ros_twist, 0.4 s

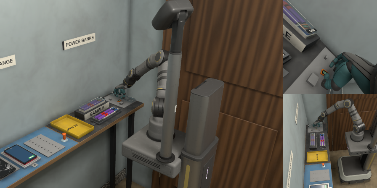R 506 -229 32, 0 2 -100, 100 -7 0, 12, tips 14 22 91, 15 57 92, 5 37 62. Base. Camera -626 1266 953, 49 -76 -43, -83 -56 5

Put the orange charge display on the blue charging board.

twist: {linear: {x: 0.006, y: -0.012, z: -0.023}, angular: {x: -0.04, y: -0.02, z: 0.28}}
gripper: {position: 0.012}
thumb: {thumb_x: 0.000, thumb_y: 0.000, thumb_z: 0.000}
index: {index_x: 0.000, index_y: 0.000, index_z: 0.000}
middle: {middle_x: 0.000, middle_y: 0.000, middle_z: 0.000}
cmd_vel: {linear: {x: 0.000, y: 0.000}, angular: {z: 0.000}}
